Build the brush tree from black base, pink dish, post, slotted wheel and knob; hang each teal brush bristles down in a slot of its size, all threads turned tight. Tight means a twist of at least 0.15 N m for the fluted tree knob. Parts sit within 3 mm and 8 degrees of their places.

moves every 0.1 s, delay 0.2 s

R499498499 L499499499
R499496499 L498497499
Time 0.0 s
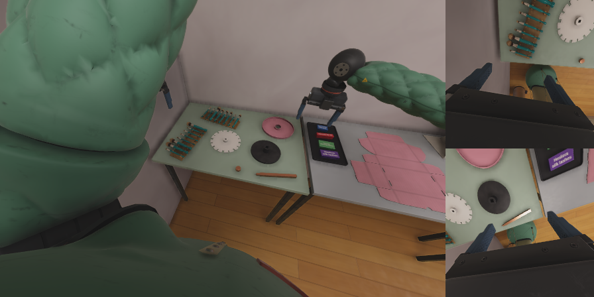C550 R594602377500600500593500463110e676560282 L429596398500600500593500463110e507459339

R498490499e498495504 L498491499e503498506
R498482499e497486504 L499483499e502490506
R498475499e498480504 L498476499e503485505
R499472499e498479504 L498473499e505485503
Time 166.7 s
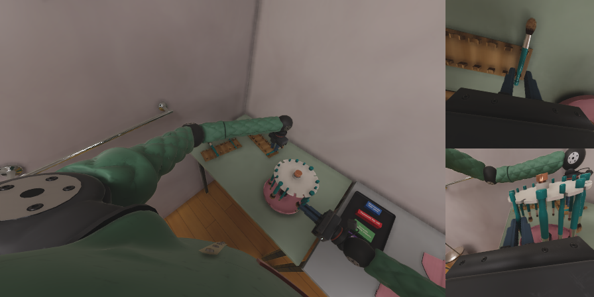C549 R583658311433500575575500567008e680597179 L583689412500600500550500413021e462621375

R499499505 L501503500
R499499510 L503507500
R499499513500501500500 L503510500
R498499513 L501512500
R497500510 L500512500
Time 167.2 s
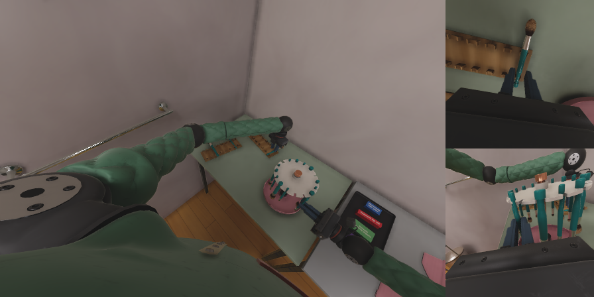C549 R583659315434500575575500566008e680599181 L584692413500600500550500413021e464622374

R498500507 L500510500
R499501504 L500507500
R499502501500500500505 L499504500500500500488
hold
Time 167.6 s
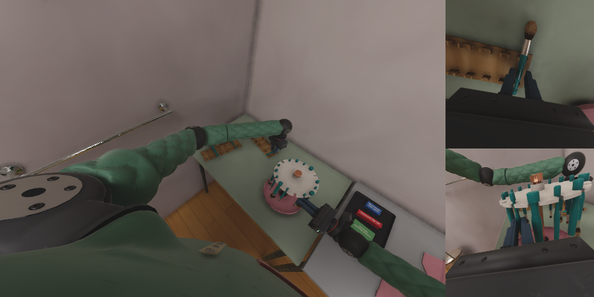C549 R582659319434500575575500566008e679602182 L585697413500600500550500413021e465624373

L499499499
hold
R500499497 L499496499
R506499488 L499485499e504492504
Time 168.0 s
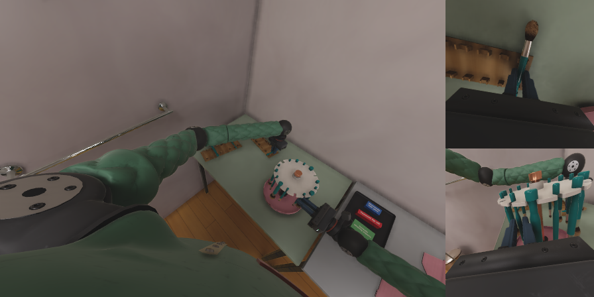C549 R582660319434500575575500566013e679603183 L585698413500600500550500413012e466624373

R515499479500499499500 L498473498499497500497
R530498480498493497500e511466495 L493471492495486504500
R541499489496487495500e512466501 L488477483491476509500
R544499507494484493500e509481511 L488484481490473510500
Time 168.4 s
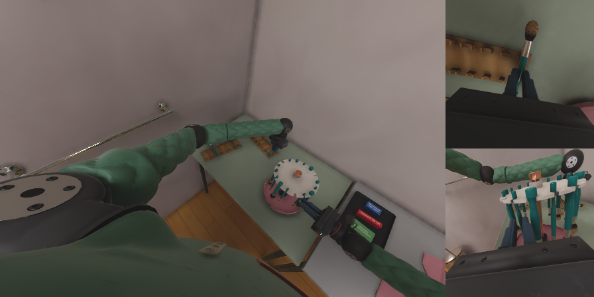C549 R587660313433501574574500567013e682593179 L584691412499600499553500415011e464621375

R540500521494483493500e506499519 L489489482490474509500
R534499532494482492505e502516527 L488492483490475508500
R528499541494480491500e498532537 L487491481488474508500
R523499548495479490500e495543549 L487489479487472507500
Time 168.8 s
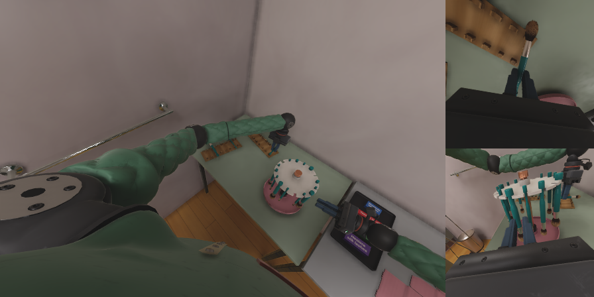C549 R605660318418513556556500583013e684589185 L580685405489598482581498442011e465624373

R513500549496481489500e494541559 L488490479487474505500
R504500548496482489500 L488490480488475503500e490509496
R494500547497481489500 L488489481487475502500e484505499
R485500551498479489500 L487489478486473501500
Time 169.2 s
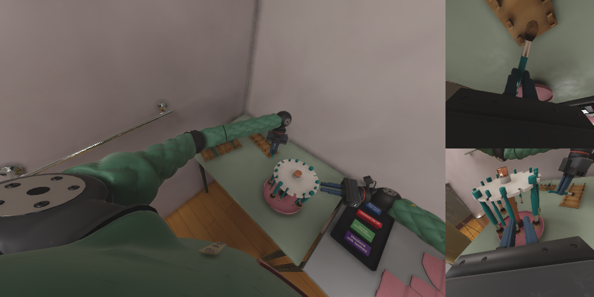C549 R613661340408530525526499596018e682604207 L574681395494591458598499482011e460629370

R475500554499477487500 L486488475484470499500e474531479
R464501552500476486500 L485488473483469497500e469537471
R456501547501476486500 L484488473484468496500
R450501543502475486500 L484488471484468494500
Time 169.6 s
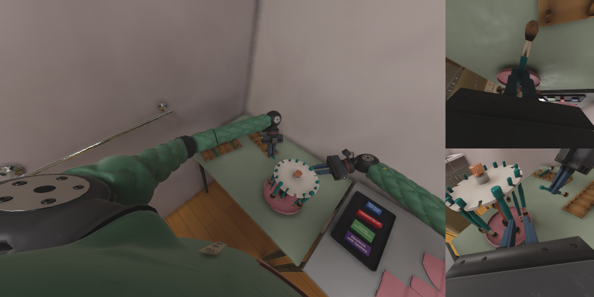C550 R605662362412547495494499600018e676611242 L569676385516579441597498525011e446640362

R449502539504475486500 L484488470485468491500
R448503538506474486500 L483488469486467489500
R449504537506474486500 L483488469488468488500
R451505536507475488500 L483489470490470488500
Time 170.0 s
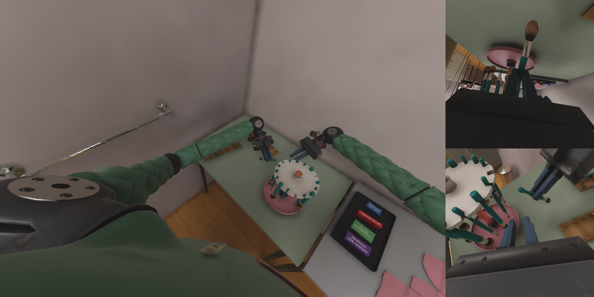C550 R584664379430564468457499590018e662611277 L563672372553562442574499567011e424655343

R455505533508477489500 L484490471491472488500
R458506531509477490500 L484491470493473487500
R460506531510477491500 L485490469495474487500
R462507530510478492500 L485490468496475487500
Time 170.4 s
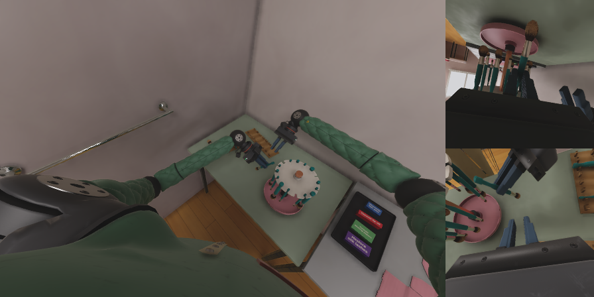C550 R567666392453576455431500572018e643606305 L558668362579546460545500589011e405667316

R464508528511479493500 L488491467497477488500
R465509527511479494500 L490492465498478488500
R466509526511478495500 L494492463500478488500
R465510527512477496500 L498492459501478489500e502511412
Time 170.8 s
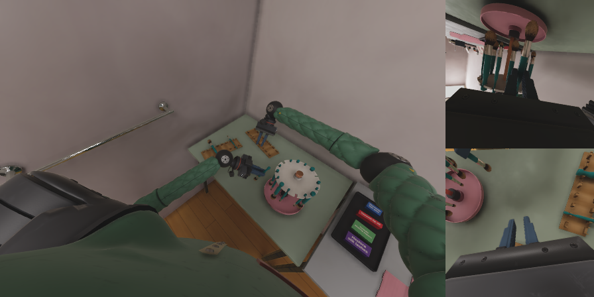C550 R551670405476587456411499546018e625601323 L552664349595529490511500599011e395674283

R464512528514476497500 L502492455501478489500e502504420
R462516530516473498500 L511492451502479489500e509501424
R461519532517470499500 L522492448503480490500e526501422
R462522530518469501500 L535493452503483492500e548503420
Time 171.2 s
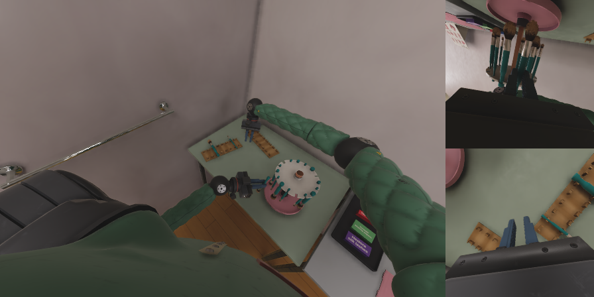C549 R536675418495594467401499512018e606598334 L552661332597513522478500598011e396676247

R467523526518469503500 L545494461502488494500
R476521519515474504500 L545496475501493496500
R483517513511480504500 L537498487501496498500
R490511508507488503500 L523499495
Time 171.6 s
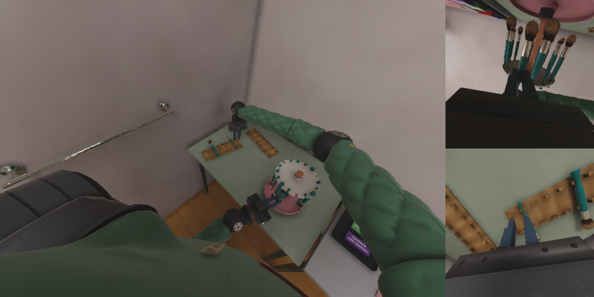C549 R521685431503600491406499467018e593599338 L568659314590501543457500590011e419676217

R495504504504494501500 L510498498
L502499498500500500500
L500499498
R501498498
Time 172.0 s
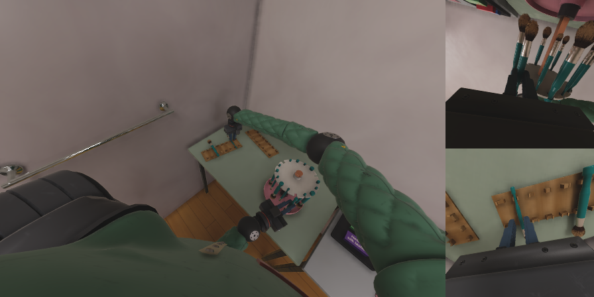C549 R516689434500600500412500452018e591600338 L576659312589500545455500589011e426676213

hold
hold
hold
hold
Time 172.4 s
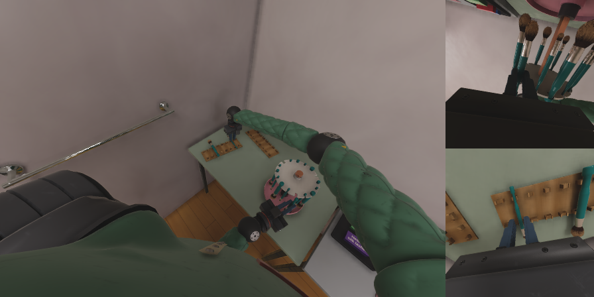C549 R516689434500600500412500453018e591600338 L576659312589500545455500589011e426676213

R502498498 L502500498
R503498498
hold
hold
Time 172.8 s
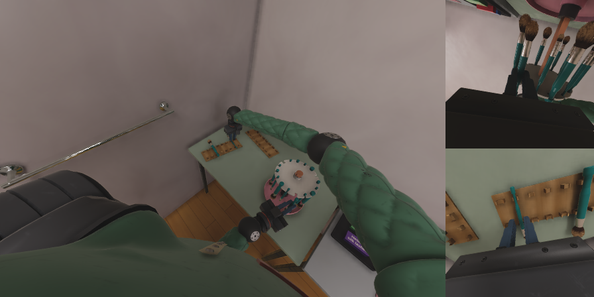C549 R517689434500600500412500453018e592600338 L576659312589500545455500589011e427676213

R501499499 L501499500
R501503498 L503500504
R501507496 L505500509
R502510496 L506500511
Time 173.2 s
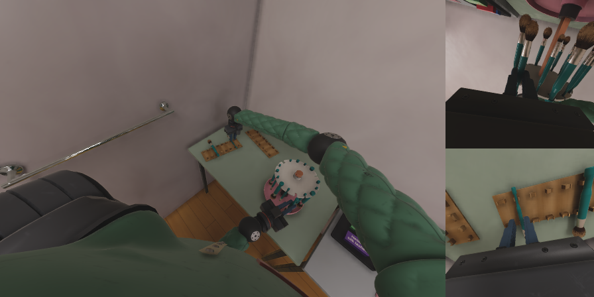C549 R517690434500600500412500453018e592600338 L577659313589500545455500589011e427677214

R502512497 L505500511
R501511497 L504501509
R501509497 L503501507
R501506498 L501502503
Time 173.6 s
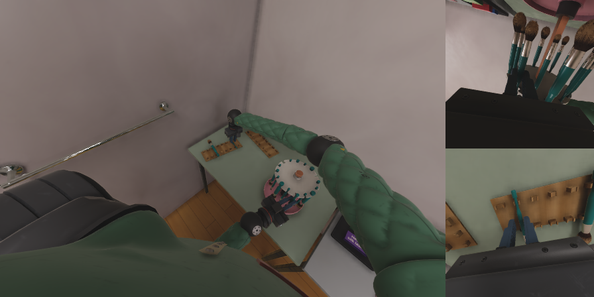C549 R517695432500600500412500453018e591603337 L579660318589500545455500589011e430679218

R500504498500499501489 L501502500500500500504
R500501498
R501499498500500500500
L500500499
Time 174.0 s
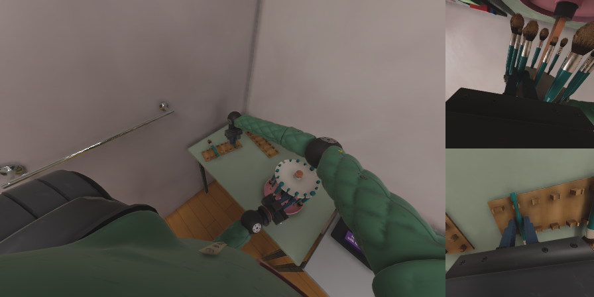C549 R517698432499600500412499452014e591604336 L579661319589500545455500589011e430679219

hold
hold
R500496499 L499499498
R501485499 L492499493
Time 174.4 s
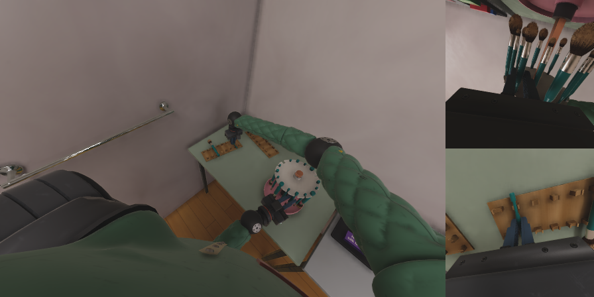C549 R517698432500600500412500452008e590604336 L579661319589500545455500589015e430679220

R505473496499502499500 L483497487e482496496
R520467483493512497500 L477490478e477491486
R537466470486522495500 L475481471e479487476
R547470462482527496500 L480466476e489489477
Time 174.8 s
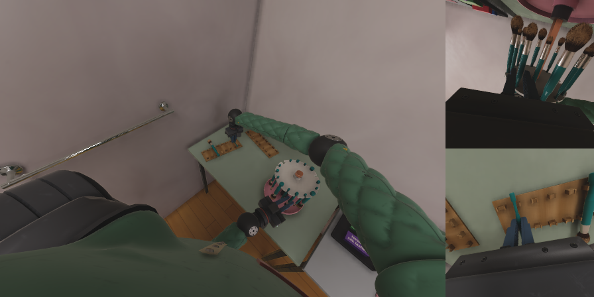C549 R523687428503600493407500463008e596600336 L571658312589500545455500589015e423677215

R550474460480529497500 L485455486e497495489
R552477459478530498500 L487459493e499498495
R550479459478530500500 L488474494e497498496
R551480459478530503500 L492487495
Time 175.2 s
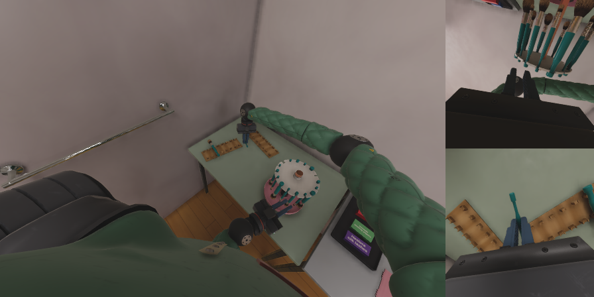C549 R541678415500595468400499498008e613598332 L565644308589500545455500589015e419673208

R549481459479529505500
R550481458479530508500
R548483459480530510500 L500499499
R549484460481530512500
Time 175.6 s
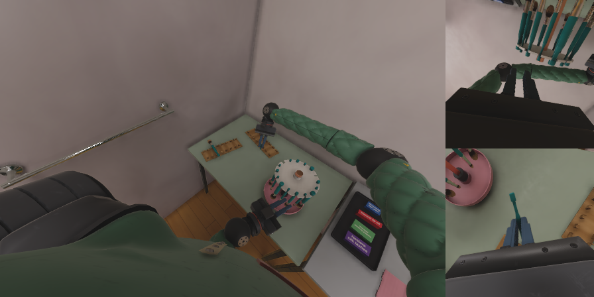C549 R565669396470578445411499546008e634602317 L563641306589500545455500589015e417672206

R548486461483529513500
R547488462485529514500
R547488461486530516500
R546489461488530518500
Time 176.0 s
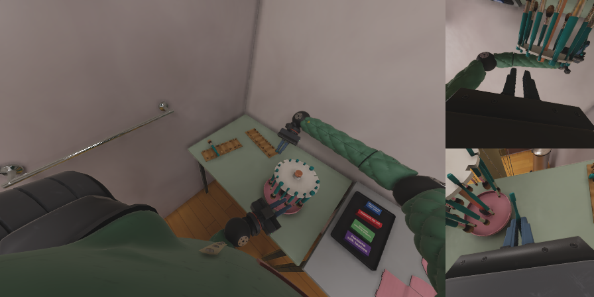C549 R583665382439560448435499576008e655609292 L563641307589500545455500589015e416672207

R546491461491529519500
R543492458493529520500
R538493456494530521500
R528494452496529521500e522502410
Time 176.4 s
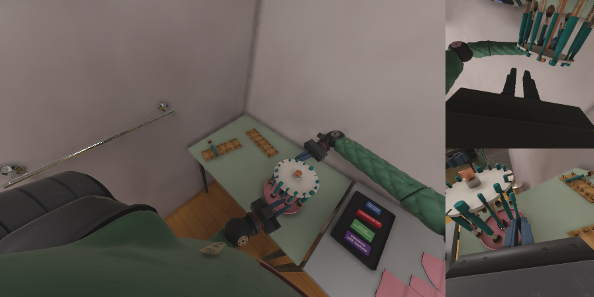C549 R602661366409533474472499596008e671614259 L562641307589500545455500589015e416672207

R517495450499527520500e522486417
R506496458501522516500e515484435
R501498466500518512500
R497499480500511507500
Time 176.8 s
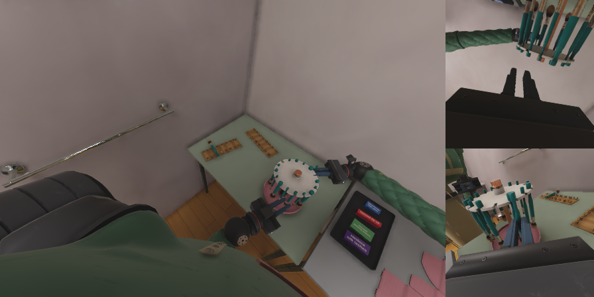C549 R610659346401504514514499599008e680610225 L562641308589500545455500589015e415672209

R498499492
hold
R499499499500500501500
R499499499
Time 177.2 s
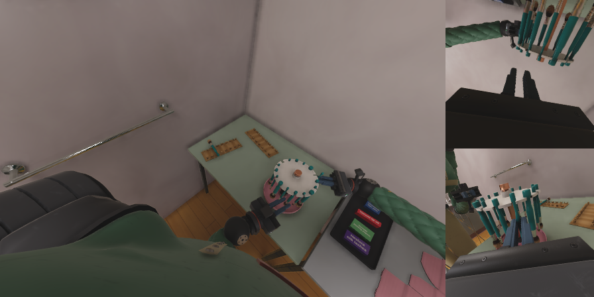C549 R610659342402500520520500598008e681610216 L562641308589500545455500589015e416672209

hold
hold
hold
hold
R497499500 L497498500
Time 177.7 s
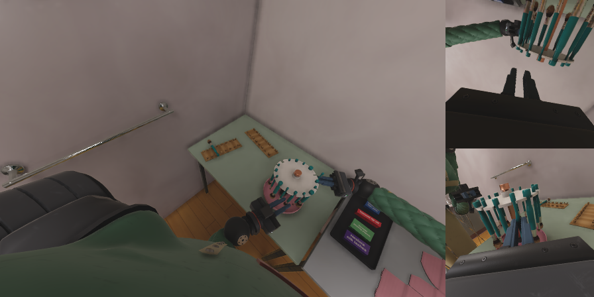C549 R610659342402499521521500598008e681610216 L562641308589500545455500589015e416672209

R496498500
R497498500
hold
hold
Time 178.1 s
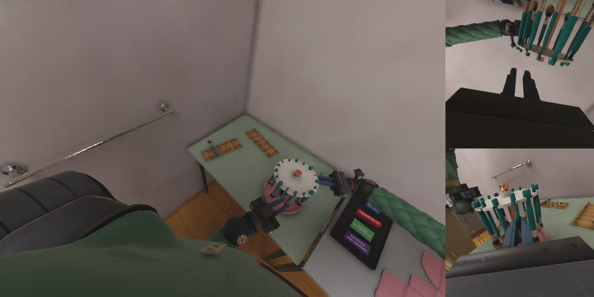C549 R610659342402499521521500598008e681610216 L562641308589500545455500589015e415672209

R494498500
R489498500
R486499500 L498499500
R486500499
R488500499
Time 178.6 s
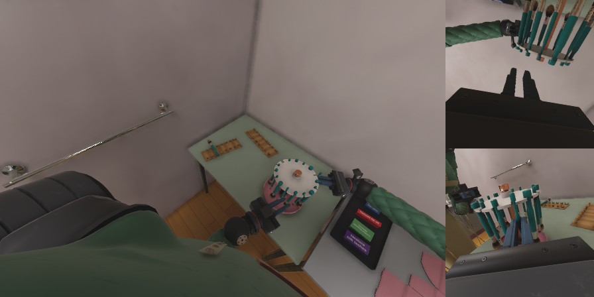C549 R607659342402499520520500598008e680611217 L562641308589500545455500589015e415672209

R491500499
R494499499 L499499499
R497499498
R499500498
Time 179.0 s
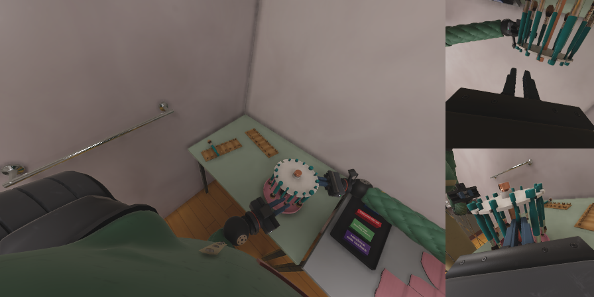C549 R603660342402499520520500598008e680612217 L562641308589500545455500589015e415672209

R499501499500500500507
hold
hold
R499499499
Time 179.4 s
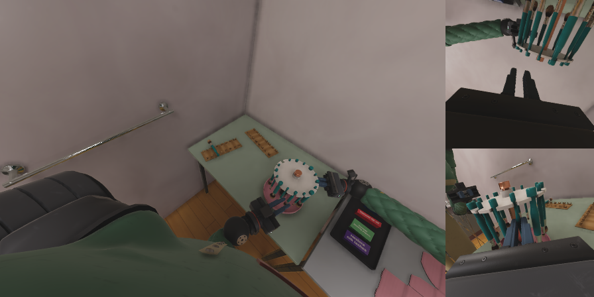C549 R603660342402499520520500598010e680612217 L562641308589500545455500589015e415672209

R501499499
R512499497
R523499499500500497500
R523499518498499487500
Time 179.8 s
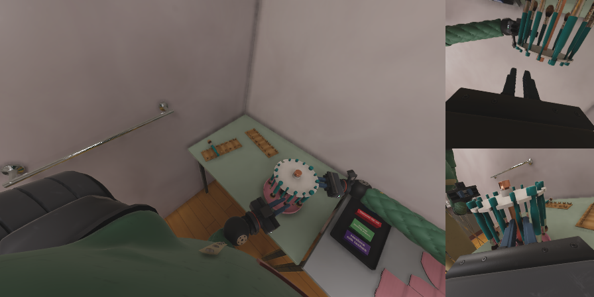C549 R603660342402499520520500598015e680612216 L562641308589500545455500589015e415672209

R514500541495498476500
R494502554494496470500e499497550
R475503556494494467500e489511557
R460504550496492468500e487508564
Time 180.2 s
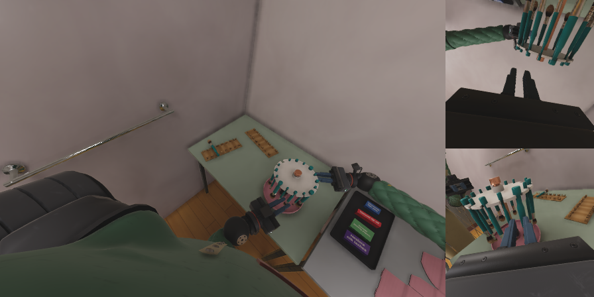C549 R610661356406529516517500599015e681607229 L561641308589500545455500589015e415672209

R452503541497490470510e488495570
R446504532499488471500
R442504528500485472500
R442507525501483475500
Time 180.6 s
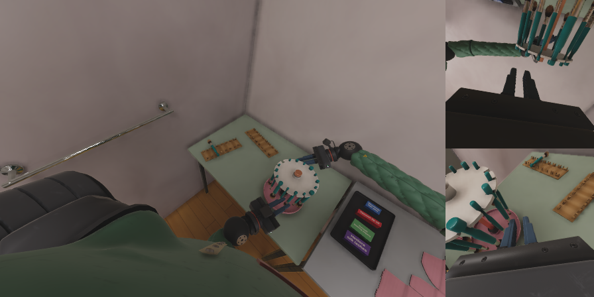C549 R594663372423563504505500600016e675607257 L561641308589500545455500589015e416672208

R441507524503481477500
R443508523504479479500
R440508524506476480500
R440510524507474482500
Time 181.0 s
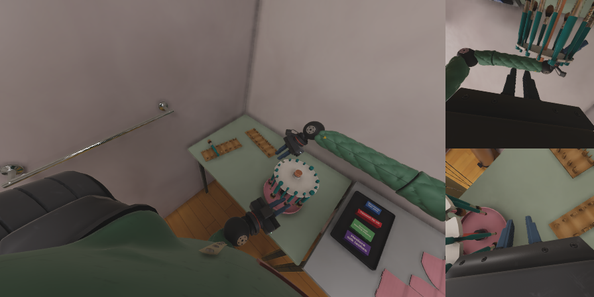C549 R570667383451586490478499598025e662603287 L562641307589500545455500589015e416672207

R441510523507473485500
R441510523508470487500
R440512524509468489500
R442512524509466492500
